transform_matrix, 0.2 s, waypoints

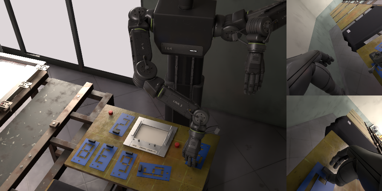R 561 121 28, -1 0 -100, 98 -22 0, 20, tips 13 23 104, 20 56 105, 5 56 105, -8 34 55, -18 33 50. L 447 280 394, 0 0 -100, -100 0 0, 81, tips 13 10 103, 18 -89 104, 3 -90 105, -11 -90 102, -24 -88 86. Base. Camera 1451 146 1221, -71 -18 -68, -22 98 -4
right matrix: 0.219 0.976 -0.005 0.561 0.976 -0.219 -0.001 0.121 -0.002 -0.005 -1.000 0.028; gripper: 0.020; thumb: 0.013 0.023 0.104; index: 0.020 0.056 0.105; middle: 0.005 0.056 0.105; ring: -0.008 0.034 0.055; little: -0.018 0.033 0.050
left matrix: 0.001 -1.000 -0.002 0.447 -1.000 -0.001 -0.002 0.280 0.002 0.002 -1.000 0.394; gripper: 0.081; thumb: 0.013 0.010 0.103; index: 0.018 -0.089 0.104; middle: 0.003 -0.090 0.105; ring: -0.011 -0.090 0.102; little: -0.024 -0.088 0.086
base: 0.000 0.000 0.000

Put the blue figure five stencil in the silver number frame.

right matrix: 0.219 0.976 -0.003 0.561 0.976 -0.219 0.000 0.122 0.000 -0.003 -1.000 0.017; gripper: 0.013; thumb: 0.013 0.028 0.104; index: 0.020 0.052 0.105; middle: 0.005 0.052 0.105; ring: -0.008 0.034 0.056
left matrix: 0.001 -1.000 -0.001 0.447 -1.000 -0.001 -0.001 0.280 0.001 0.001 -1.000 0.394
